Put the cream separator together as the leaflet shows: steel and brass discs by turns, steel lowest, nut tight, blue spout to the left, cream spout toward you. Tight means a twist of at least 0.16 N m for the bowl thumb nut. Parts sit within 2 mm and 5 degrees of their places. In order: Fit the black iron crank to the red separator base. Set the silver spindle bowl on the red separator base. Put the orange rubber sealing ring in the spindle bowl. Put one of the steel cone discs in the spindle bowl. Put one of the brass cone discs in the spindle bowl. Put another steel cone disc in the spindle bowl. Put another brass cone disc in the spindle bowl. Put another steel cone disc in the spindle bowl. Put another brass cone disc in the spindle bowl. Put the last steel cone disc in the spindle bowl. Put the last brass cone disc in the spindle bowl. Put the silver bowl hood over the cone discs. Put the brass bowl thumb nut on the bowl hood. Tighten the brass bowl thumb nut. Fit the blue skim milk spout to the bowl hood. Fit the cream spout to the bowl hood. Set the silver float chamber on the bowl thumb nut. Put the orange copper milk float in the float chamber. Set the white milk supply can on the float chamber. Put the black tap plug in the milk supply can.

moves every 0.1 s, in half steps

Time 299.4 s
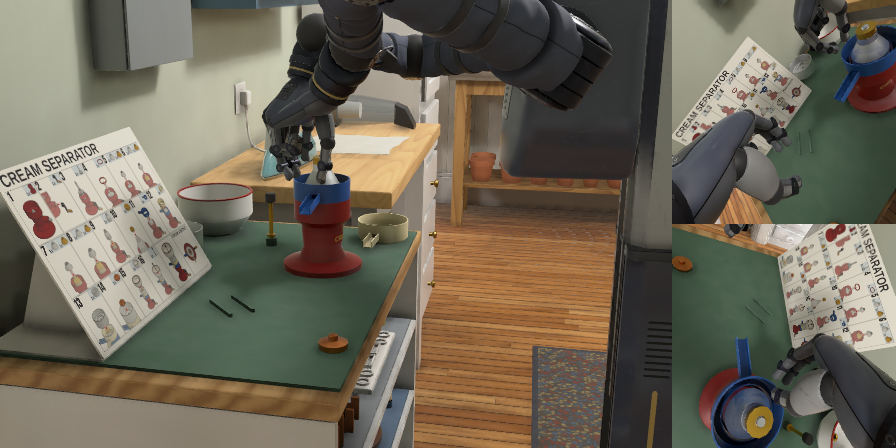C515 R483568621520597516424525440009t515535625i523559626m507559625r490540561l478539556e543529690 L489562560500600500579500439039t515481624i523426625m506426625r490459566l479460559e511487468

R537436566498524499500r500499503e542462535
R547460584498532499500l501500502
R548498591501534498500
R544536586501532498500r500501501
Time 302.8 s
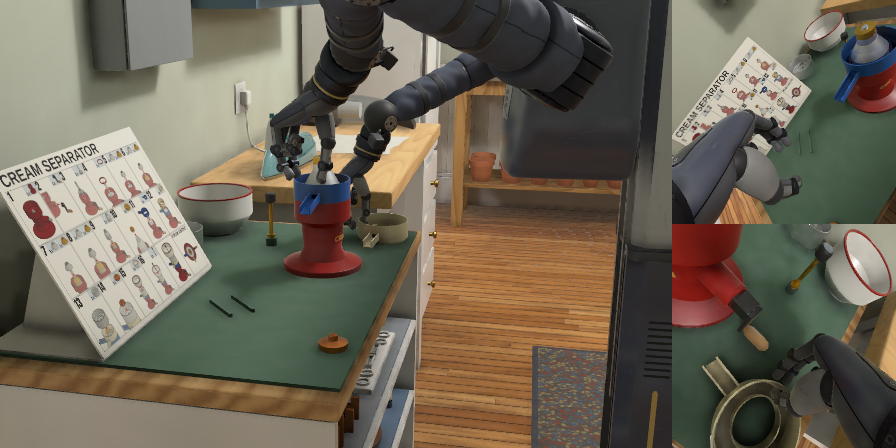C515 R511613675527596499404527504008t515535625i524558626m507559625r490540566l479539559e591529707 L489562560500600500579500439039t515481624i523426625m506426625r490459566l479460559e511487468

Rt500505500i500494500m500495500
Rt500505500i500494499m500495500
Rt500501499i500498499m500495500
Rt501506498i499496498m500499499
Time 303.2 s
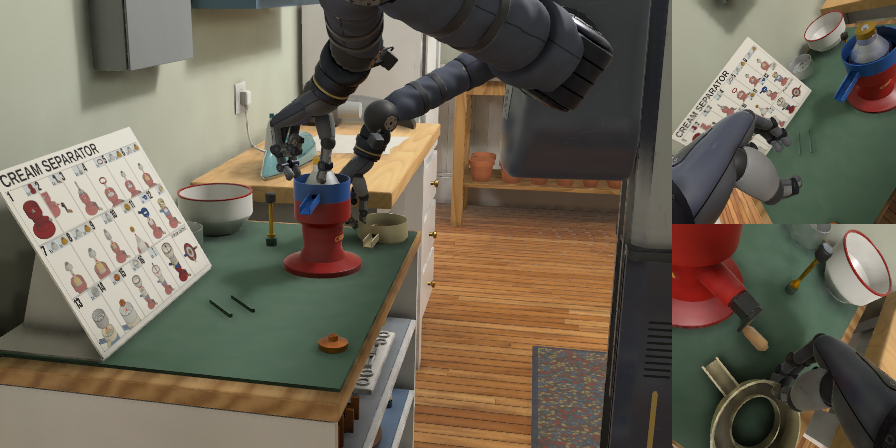C515 R511613675527596499404527504000t515538625i524553626m507554626r490540566l479539559e591529707 L489562560500600500579500439039t515481624i523426625m506426625r490459566l479460559e511487468

Rt501513495i498494497m499497497r500501498l500501498
Rt502519493i498491497m499495496r500500497l501500497
Rt502519493m499494497
Rr500500497l501501497
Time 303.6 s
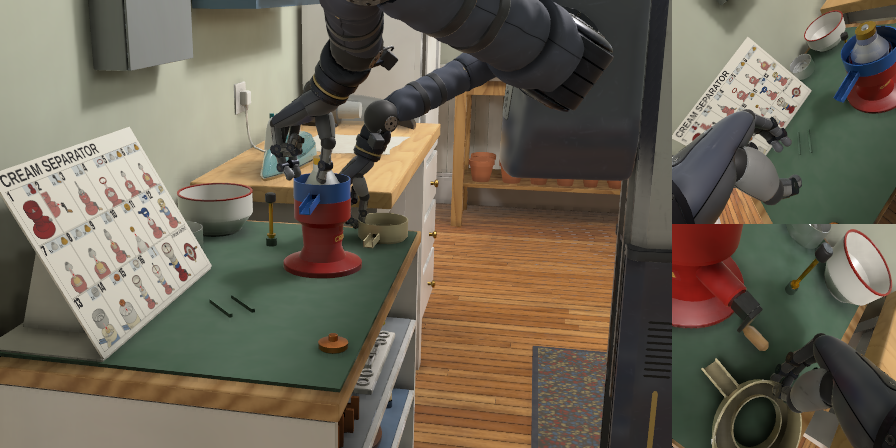C515 R511613675527596499404527504000t515540624i524553626m506554624r490540563l479539557e591529707 L489562560500600500579500439039t515481624i523426625m506426625r490459566l479460559e511487468

Rt502517493i497491496r500500497l501500497
hold
Rr500500497l500500498
hold
hold
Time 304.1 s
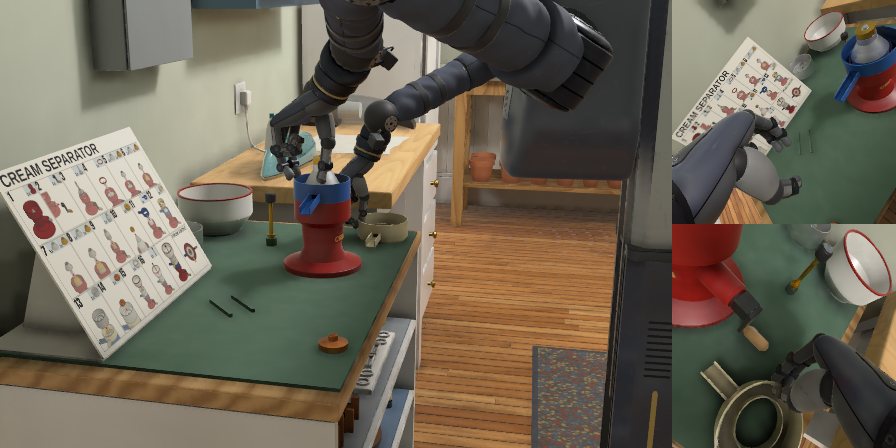C515 R511613675527596499404527504000t514540624i523552625m506554625r491540559l479540554e591529707 L489562560500600500579500439039t515481624i523426625m506426625r490459566l479460559e511487468

R502488501r499501498l500501498
R503474499
R500458494500496500500
R499446485500490500500m500493497r500501499l500501499
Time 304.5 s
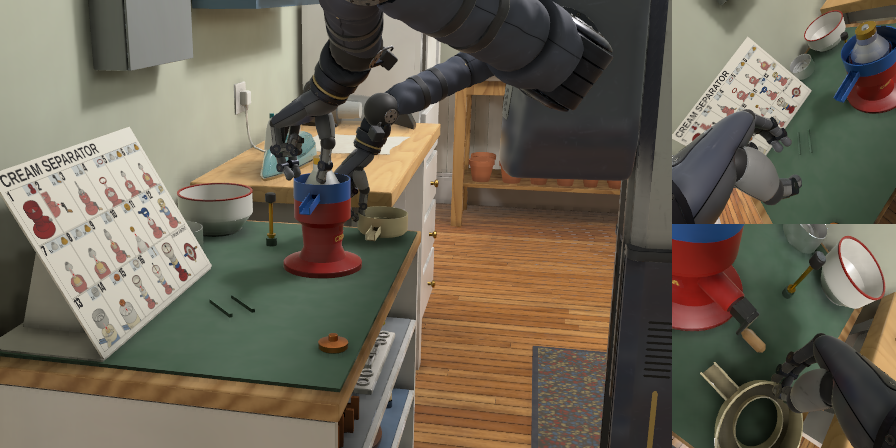C515 R511608674527596500404527503000t514540624i523552625m506554625r490541558l479541552e592528707 L489562560500600500579500439039t515481624i523426625m506426625r490459566l479460559e511487468

R496442473500478500500e485492501
R494446461500468500500e473498498
R491448456499464497500r500501499e466500500
R490448453499462497500e462506498
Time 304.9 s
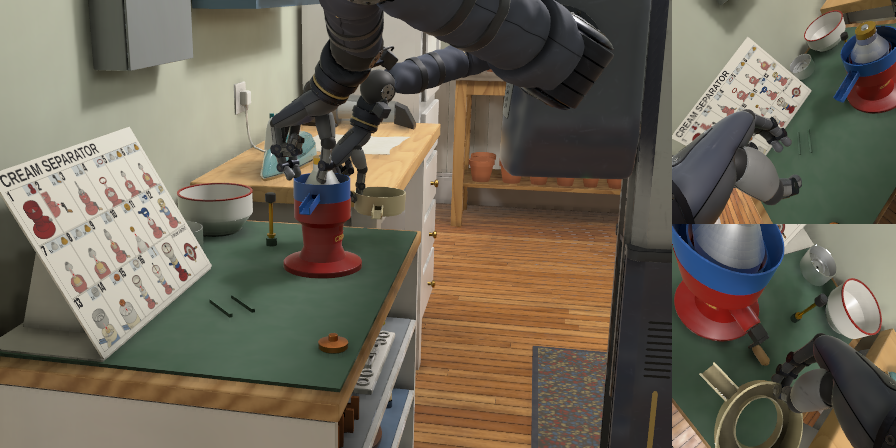C515 R509596667527596505405527483000t514540624i523552625m507554625r490542557l478541551e590525708 L489562560500600500579500439039t515481624i523426625m506426625r490459566l479460559e511487468

R490446453500462500500
R493448452500462500500
R492446454500462500500
R490444453500462500500
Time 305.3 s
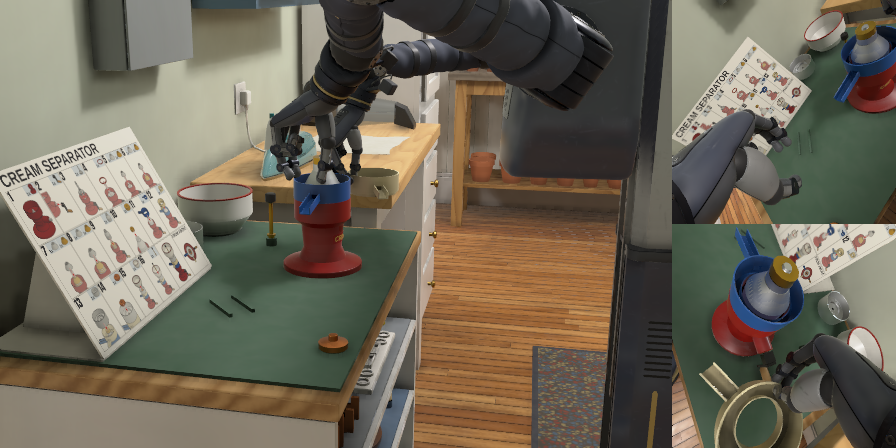C515 R506584657524596513414527457000t514540624i523552625m507554625r490542556l478541551e583526707 L489562560500600500579500439039t515481624i523426625m506426625r490459566l479460559e511487468

R490446453500464500500
R492448454500464500500
R492446454498462499500
R492446454499462497500
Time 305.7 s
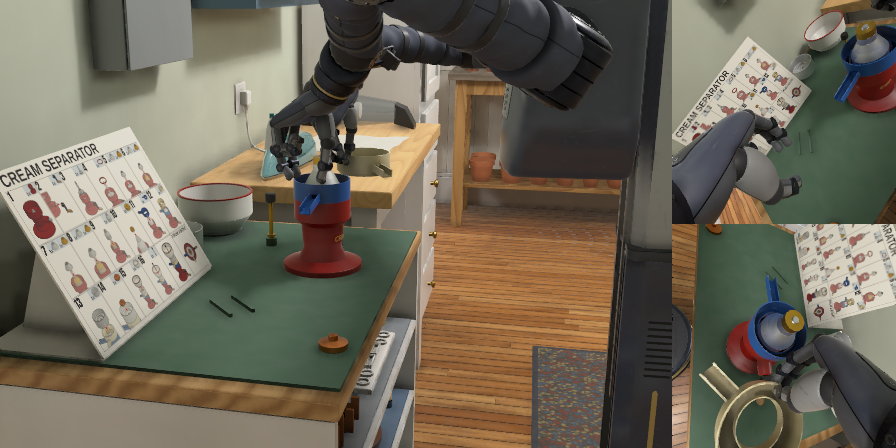C515 R504572647519596519429527434000t514540624i523552625m507554625r490542556l478541551e574526705 L489562560500600500579500439039t515481624i523426625m506426625r490459566l479460559e511487468

R492448454500462500500
R492450454500462500500
R492454454500464500500e436488477
R492462454500464500500
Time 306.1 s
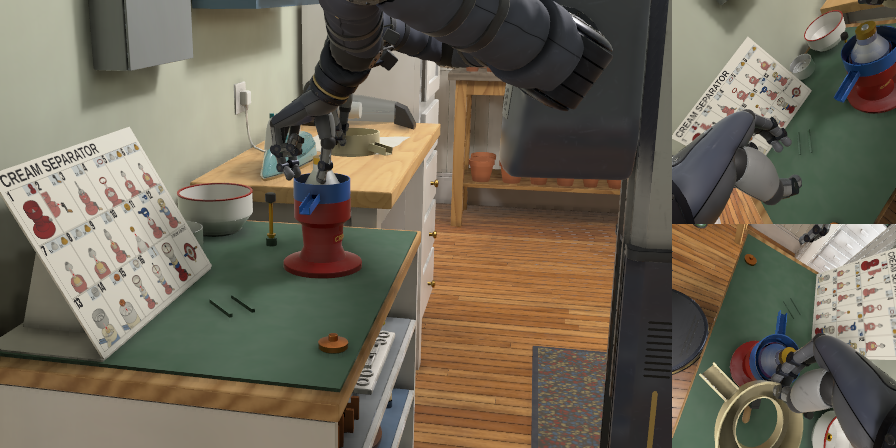C515 R501561638513596523451527417000t514540624i523552625m507554625r490542556l478541551e562524702 L489562560500600500579500439039t515481624i523426625m506426625r490459566l479460559e511487468

R494470455500462500500
R494478455501462498500
R492482454500464500500i499492497m499493496r500501499
R492488454500464500500
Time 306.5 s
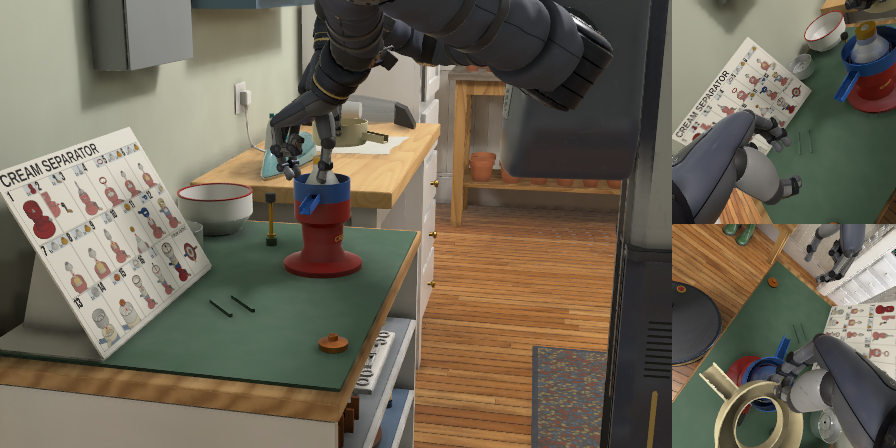C515 R499556628506596526475527407000t514540624i524552625m507554625r490542556l478541551e550523696 L489562560500600500579500439039t515481624i523426625m506426625r490459566l479460559e511487468

R494490455500462500500
R493494457500462500500
R493504457500464500500
R494516461500468500500
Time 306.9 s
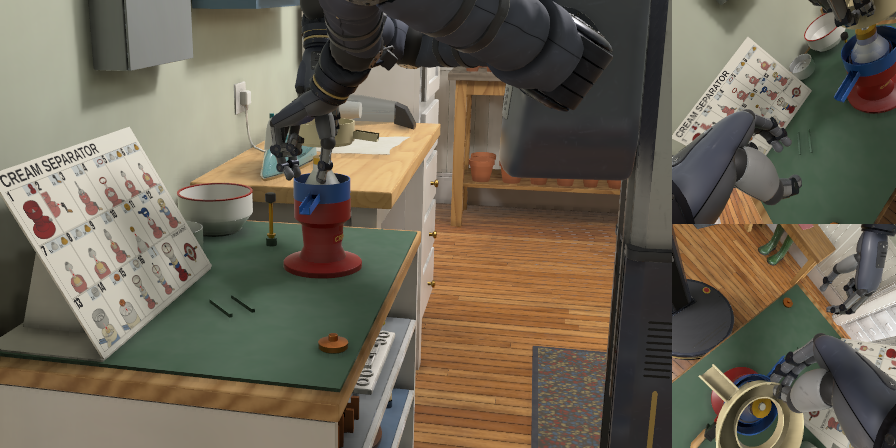C515 R496555618499596527502527404000t515540624i525552625m506554624r490543556l478541551e540523689 L489562560500600500579500439039t515481624i523426625m506426625r490459566l479460559e511487468

R497538475500480500500
R500554489499490502500
R504552500
R504536501
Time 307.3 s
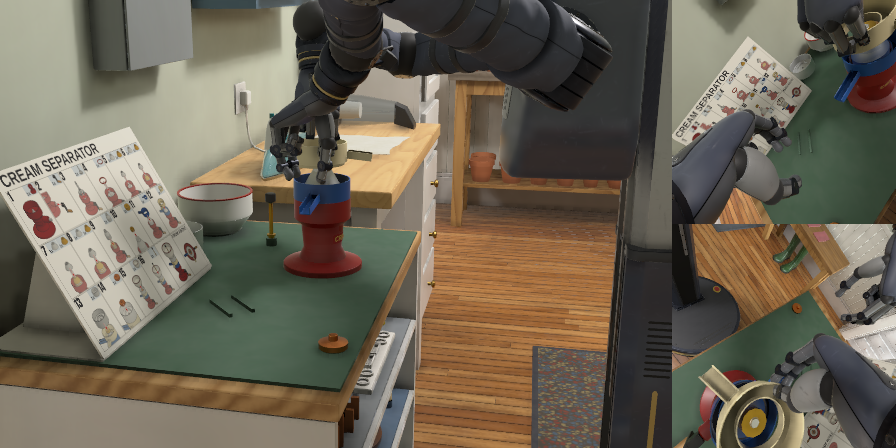C515 R495564615496596526512527404000t514540624i525552625m506554624r490543556l478541551e538528686 L489562560500600500579500439039t515481624i523426625m506426625r490459566l479460559e511487468

R504518500
hold
hold
hold
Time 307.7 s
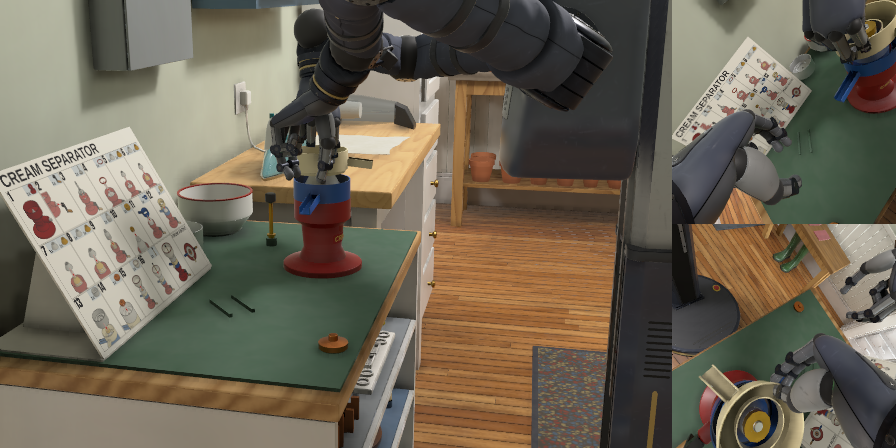C515 R495566615496596526512526404000t515540624i525552625m506554624r490543556l478541551e539530687 L489562560500600500579500439039t515481624i523426625m506426625r490459566l479460559e511487468

R501500503502504501500
R501502503504508501500
R499504502504516501500e496492499
R499506502504520501500
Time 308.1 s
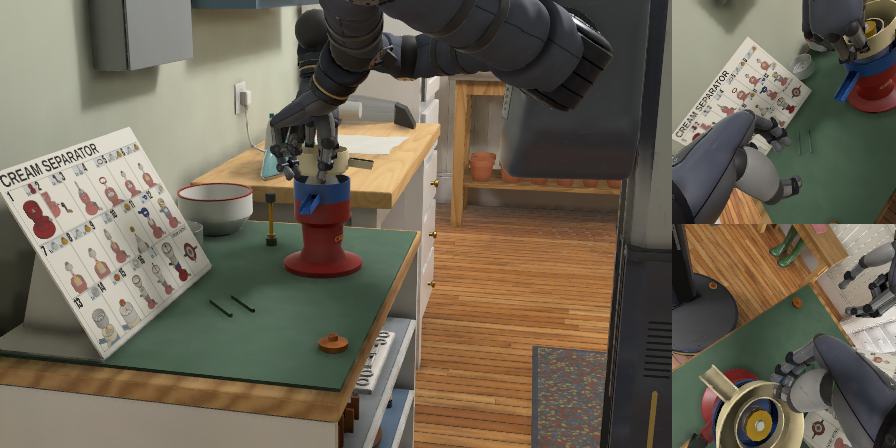C515 R495567615497596528506528404000t515540624i525552625m506554624r490543556l478541551e539529687 L489562560500600500579500439039t515481624i523426625m506426625r490459566l479460559e511487468

R501512503504516501500
R502518501502508501500
R502514501
hold
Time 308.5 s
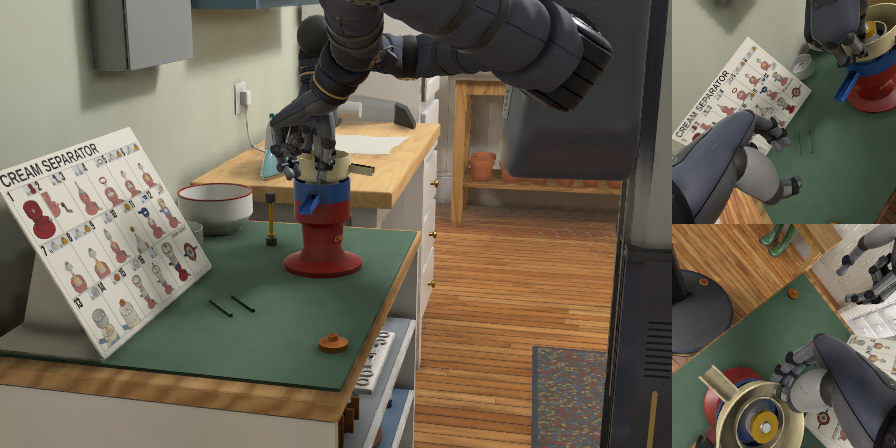C515 R495569616499596530498530404000t514540624i525552625m506554624r490543556l478541551e539529687 L489562560500600500579500439039t515481624i523426625m506426625r490459566l479460559e511487468

hold
hold
R505506498
R505510498
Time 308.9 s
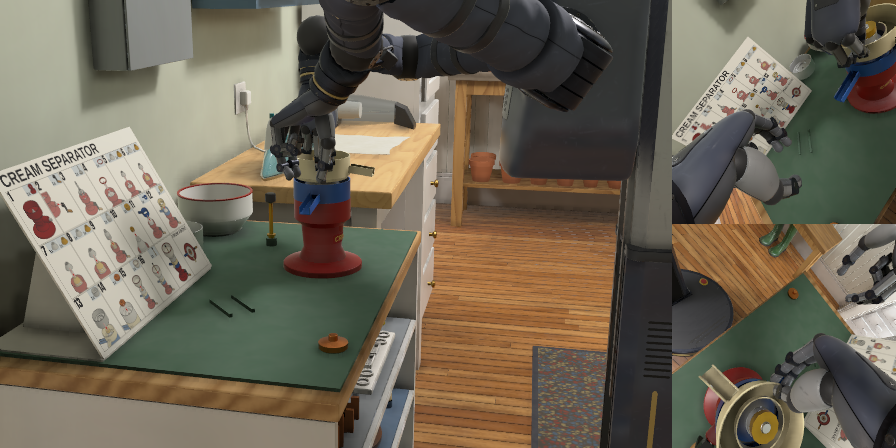C515 R495570615499596530498529404000t515540624i525552625m506554624r490543556l478541551e539530687 L489562560500600500579500439039t515481624i523426625m506426625r490459566l479460559e511487468

R505512498
R503512499
hold
hold
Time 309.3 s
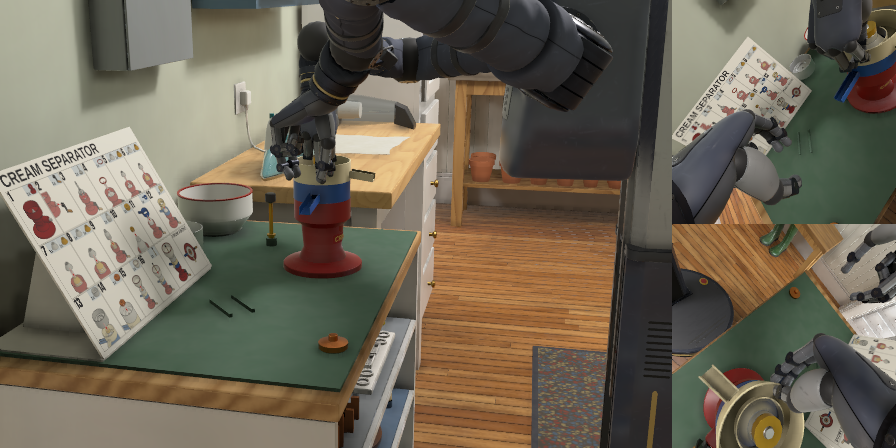C515 R495572615499596529499529404000t514540624i525552625m506554624r490543556l478541551e540531687 L489562560500600500579500439039t515481624i523426625m506426625r490459566l479460559e511487468

hold
Rt503518493i497492497
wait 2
Rt502509497i499496498m500496498
Rt499500500i501500500m500499500
Rt500498500i501501500m500502500
Rt500497500i500503500m500503500
Rt500497500i500504500m500504500
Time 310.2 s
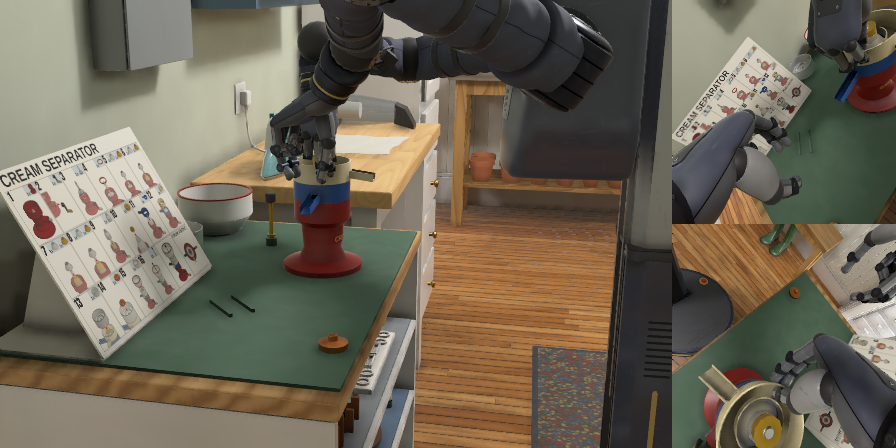C515 R495572615499596530499530404002t514538624i525553625m506555624r490543556l478541551e540531687 L489562560500600500579500439039t515481624i523426625m506426625r490459566l479460559e511487468

Rt500494500i500509500m500506500r500499502l500499502
Ri500507500r500497503l501497503
Rt501497500i499505500m500503501r500498506l500498505
Rr500499504
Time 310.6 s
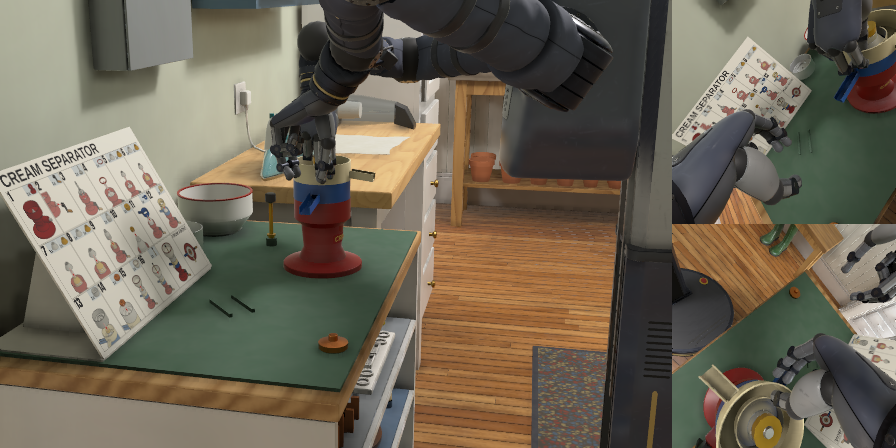C515 R495572615499595530498530405014t515532624i524561625m507561625r490540560l478539555e540531687 L489562560500600500579500439039t515481624i523426625m506426625r490459566l479460559e511487468

Rr500500503l500500502
Rr500500502l501500502
Rr500500502
Rr500500502
Rr500500502l500500502
Rr500500502
R502496501r500500502
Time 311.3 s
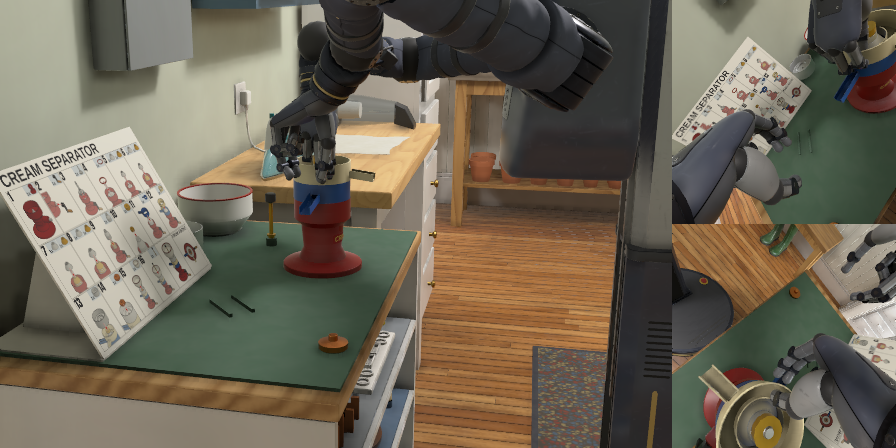C515 R495572615499595530499530405014t515532625i524562625m507561625r490540565l479539559e540531687 L489562560500600500579500439039t515481624i523426625m506426625r490459566l479460559e511487468

R502482501l500500501
R496466505497504501500t500497500i500503500m500503500
R485450511493512502500
R471456521491522501500t500497500m500503500
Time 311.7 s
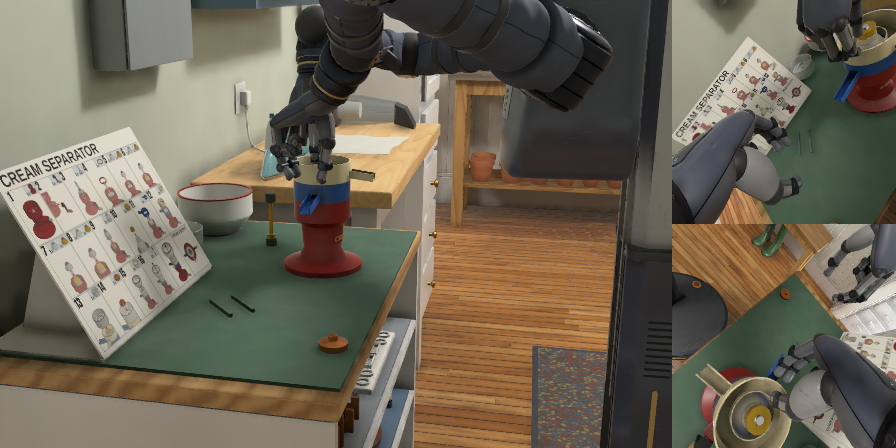C515 R492564617500596527492526404019t515530625i524564625m507564625r490540566l478539559e540528688 L489562560500600500579500439039t515481624i523426625m506426625r490459566l479460559e511487468

R456476530489530502500
R450494534486534503500
R450502536483534504500
R450508534484536507500
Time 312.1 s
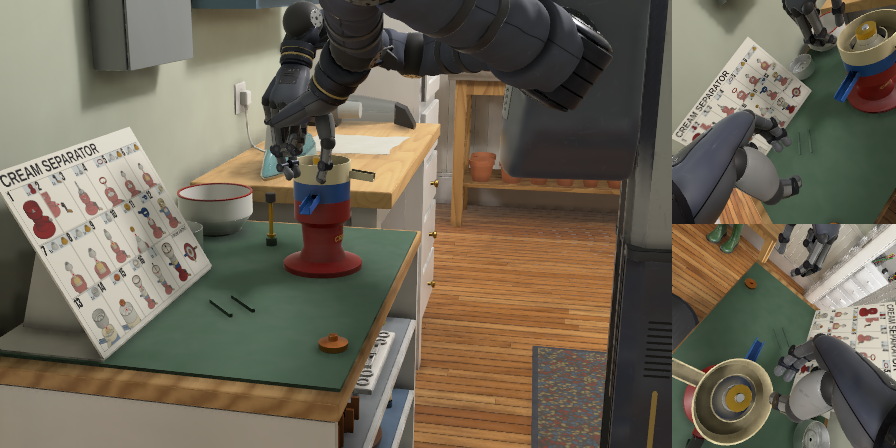C515 R481562623503599515468516406021t515529625i524565625m507565625r490540566l478539559e543528690 L489562560500600500579500439039t515481624i523426625m506426625r490459566l479460559e511487468

R450512534486536508500
R451520533486534509500e509514504
R451530533488534510500e511516504
R451538533489536513500e508520501
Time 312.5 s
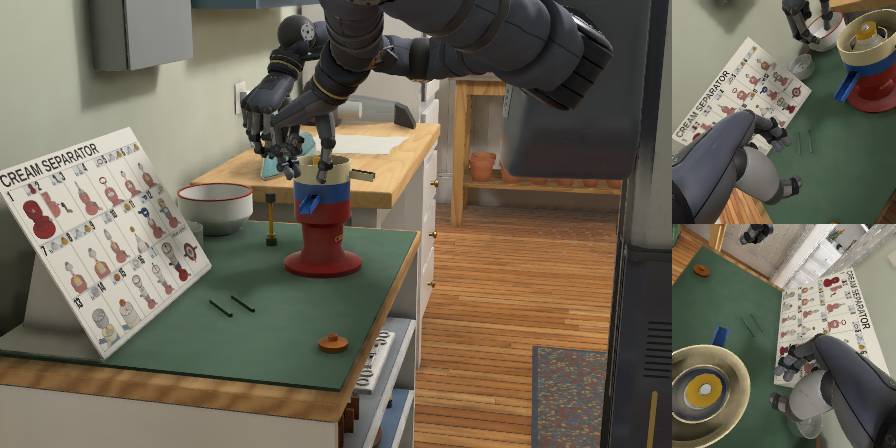C515 R470567630500600505444504417021t515529625i524565625m507565625r490540566l478539560e547531693 L489562560500600500579500439039t515481624i523426625m506426625r490459566l479460559e511487468

R451544533488536515500
R453548533490534515500
R454550531491534513500
R452550531491534513500
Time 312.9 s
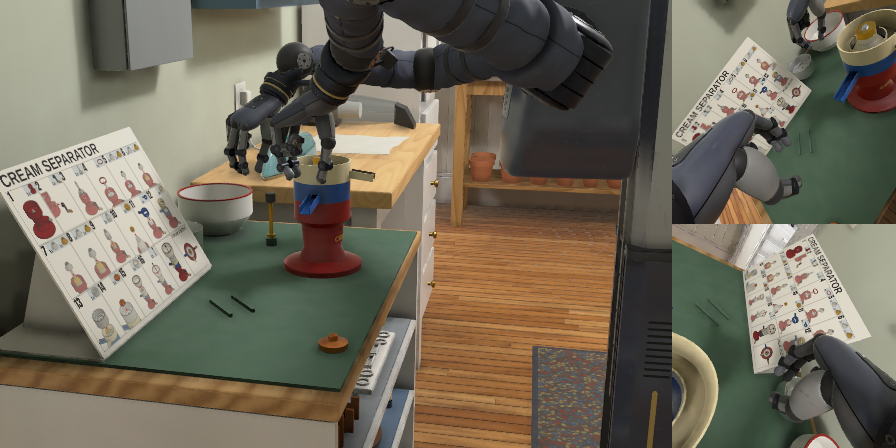C515 R460576636492600499427493432021t515529625i524565625m507565625r490540566l478539560e550536694 L489562560500600500579500439039t515481624i523426625m506426625r490459566l479460559e511487468

R452550531492536516500
R452550531492536516500
R452550529490534515500
R452550529490534515500
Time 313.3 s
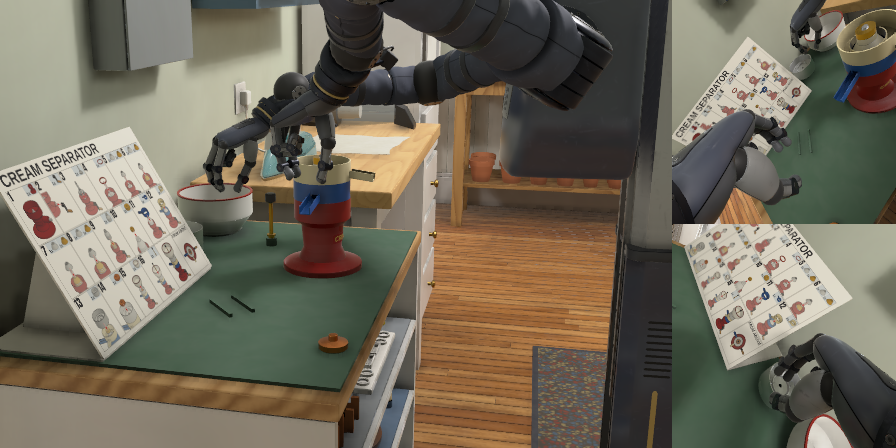C515 R447587644479598495412479457021t515529625i524565625m507565625r490540566l478539560e551543692 L489562560500600500579500439039t515481624i523426625m506426625r490459566l479460559e511487468

R452550529490536515500
R455548528491534513500
R458544525492532514500
R467536519493526512500
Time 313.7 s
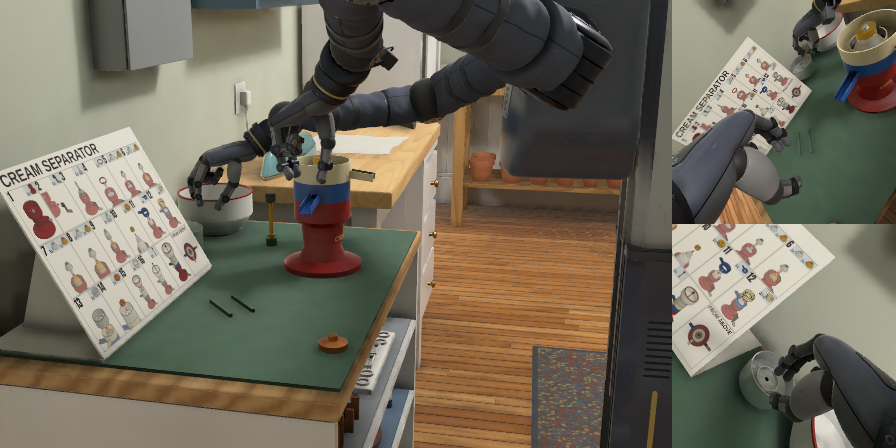C515 R437596649470595495407470479021t515529625i524565625m507565625r490540566l478539560e550551687 L489562560500600500579500439039t515481624i523426625m506426625r490459566l479460559e511487468

R479526511495518509500
R489514506
R497506501499504502500
hold
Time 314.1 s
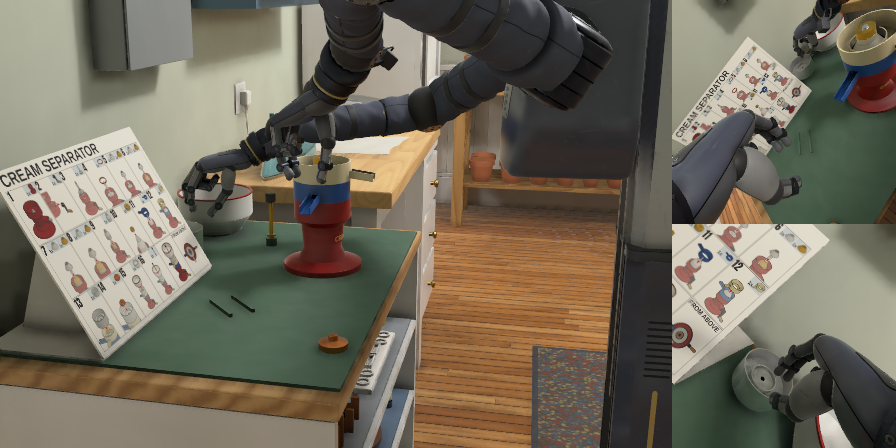C515 R433600652466594495407466488021t515529625i524565625m507565625r490540566l478539560e550555684 L489562560500600500579500439039t515481624i523426625m506426625r490459566l479460559e511487468

hold
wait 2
R503500497
R503498497
hold
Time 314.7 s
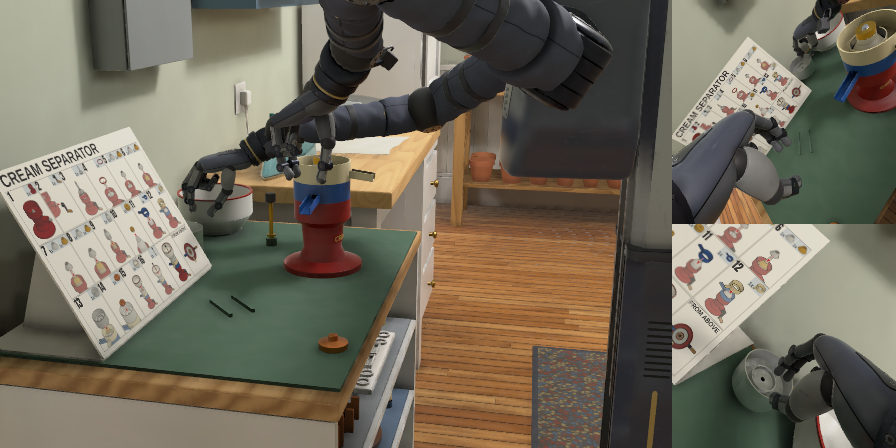C515 R433599651466594495407466488021t515529625i524565625m507565625r490540566l478539560e550556684 L489562560500600500579500439039t515481624i523426625m506426625r490459566l479460559e511487468

hold
hold
R504514500
R504528500
R505542498
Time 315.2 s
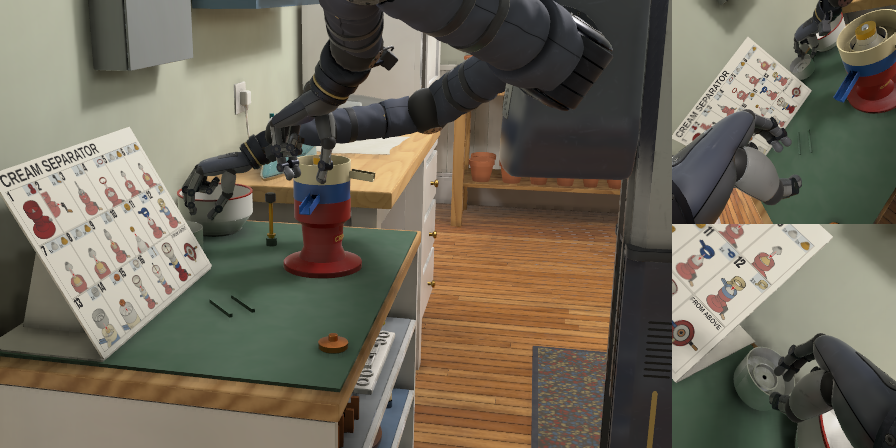C515 R433602651466594495407466488021t515529625i524565625m507565625r490540566l478539560e550557683 L489562560500600500579500439039t515481624i523426625m506426625r490459566l479460559e511487468

R505546498502498501500e488510482
R504542500e487508484
R504526500e486506486
R505516498
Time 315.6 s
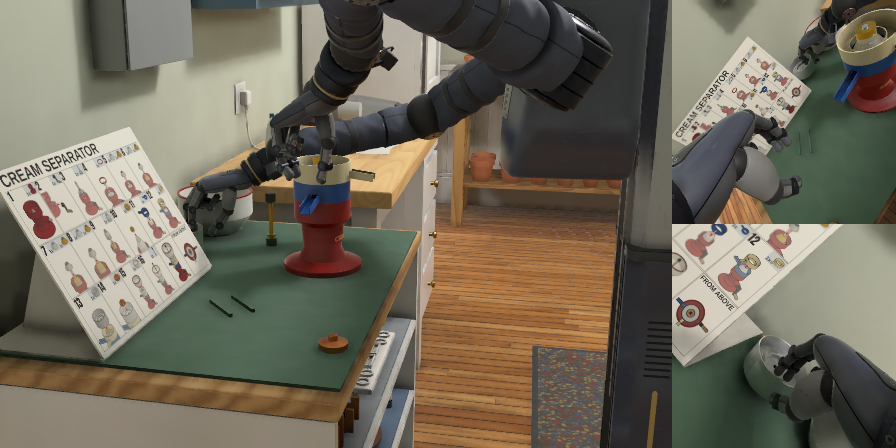C515 R434610651466594496407466487021t515529625i524565625m507565625r490540566l478539560e549559682 L489562560500600500579500439039t515481624i523426625m506426625r490459566l479460559e511487468

hold
hold
R504500500t500505500i500496500m500495500
Rt500506500i500495500
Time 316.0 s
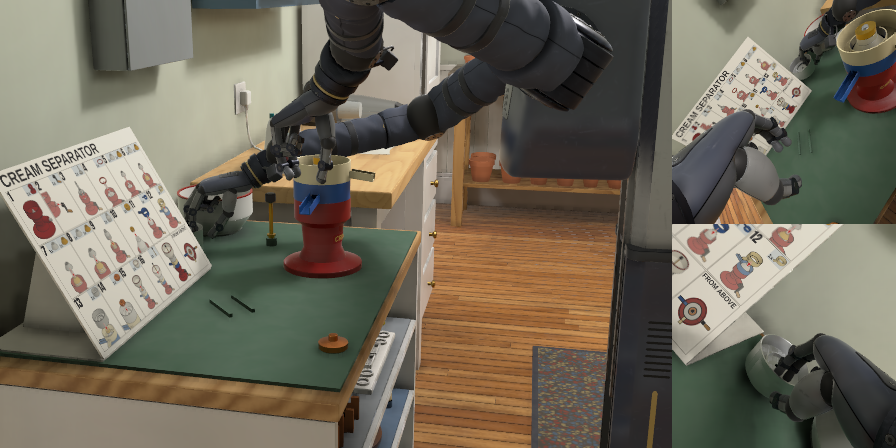C515 R434611651466594496407466487017t515531625i524563625m507563626r490540566l478539560e549559681 L489562560500600500579500439039t515481624i523426625m506426625r490459566l479460559e511487468

Rt500506500i500495500m500494500
Rt500505500i500495500m500494500
Rt500505500i500495500m500494500
Rt500505500i500495500m500494500
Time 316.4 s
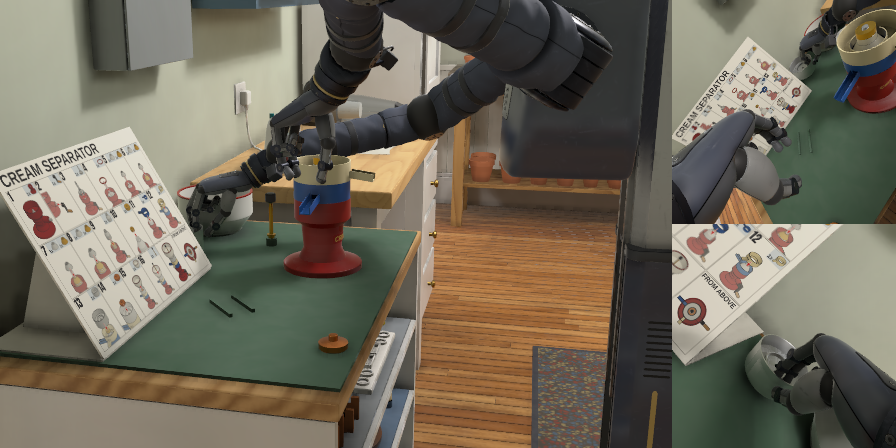C515 R433611651466594496407466487004t515537625i524557626m507557626r490540566l478539560e549559681 L489562560500600500579500439039t515481624i523426625m506426625r490459566l479460559e511487468

Rt500505500i500494500m500500499
Rt500501500i500498500m500497499
Rt501507497i499496498m499494497r500500499l501500499
Rt501513494i498493496m499491496r500500497l501500497
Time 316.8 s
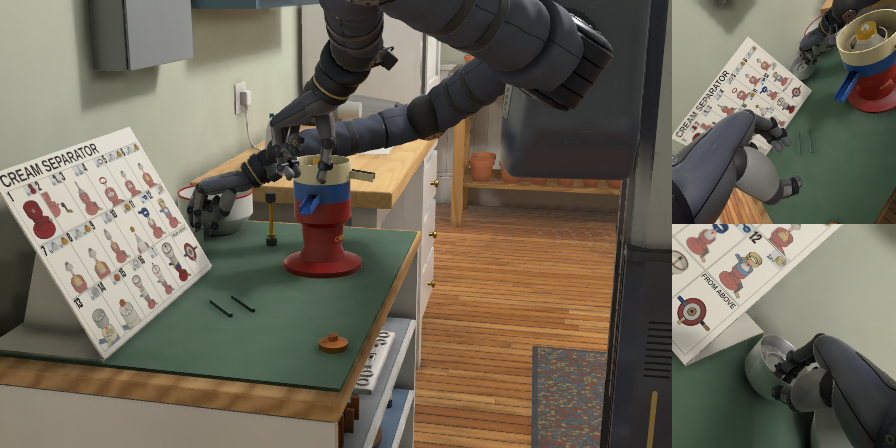C515 R433611651466594496407466487002t515539625i524555626m507555626r490540565l479539559e549559681 L489562560500600500579500439039t515481624i523426625m506426625r490459566l479460559e511487468

Rt502518493i498491496m499490495
Ri498492497r500500497
Rt502516494r500500497l501500497
hold
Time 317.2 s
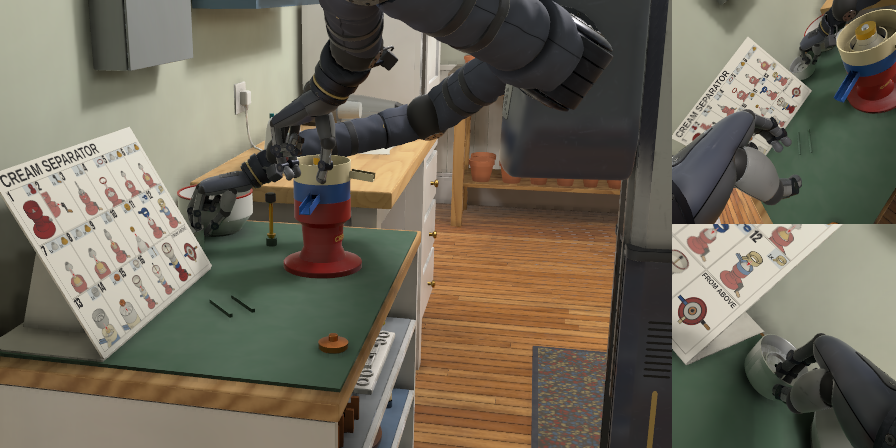C515 R434611651466594496407466487000t515540624i524555625m507555626r490540562l479539556e549559681 L489562560500600500579500439039t515481624i523426625m506426625r490459566l479460559e511487468

Rr500500497
Rr499500497l500500498
hold
R503498499
R503488499r500501498l500501499
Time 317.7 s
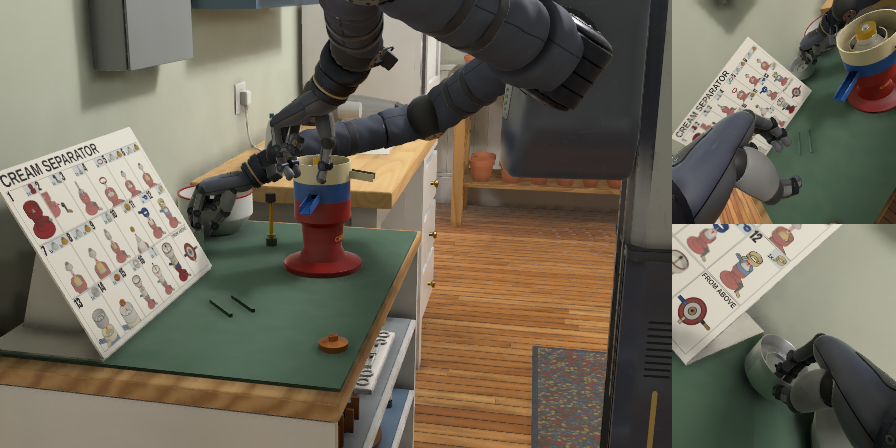C515 R434611651466594496407466487000t515540624i524555625m507555625r490540558l479539553e549559682 L489562560500600500579500439039t515481624i523426625m506426625r490459566l479460559e511487468

R505474498
R509456499
R516442498499496502500r500501499l500501499
R532430495499490502500
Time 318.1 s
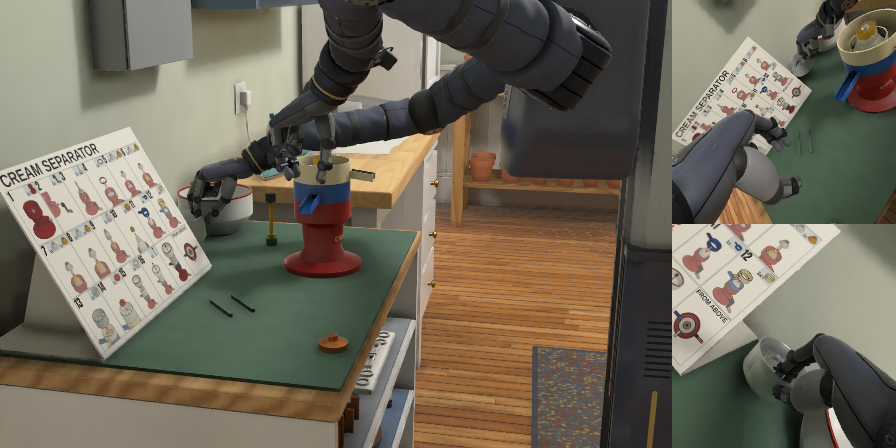C515 R435602651466594495407465486000t515540624i524555625m507555626r490541557l479540552e551556685 L489562560500600500579500439039t515481624i523426625m506426625r490459566l479460559e511487468

R552424492500482500500
R566420491500476500500r500502499l500501499
R573422489500474500500
R575422488498472499500
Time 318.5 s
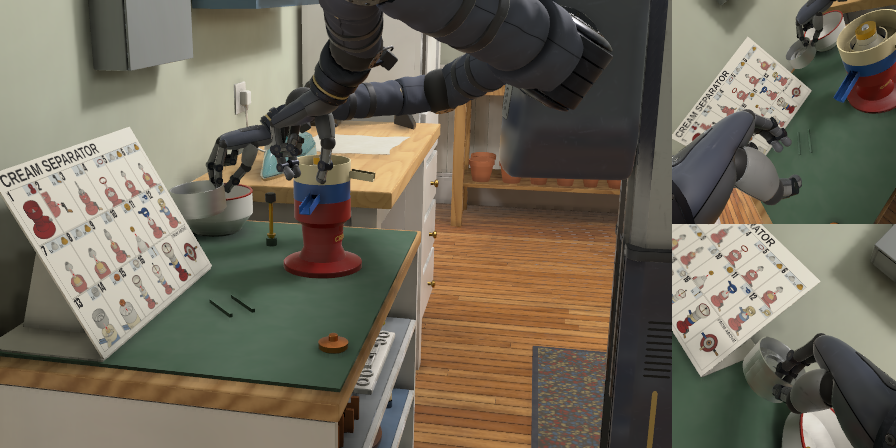C515 R445588649467594491410465474000t515540624i524555625m507555626r490542556l478541551e559546695 L489562560500600500579500439039t515481624i523426625m506426625r490459566l479460559e511487468

R577424489498472499500
R577424489500472500500
R577424489500472500500
R578424487500470500500
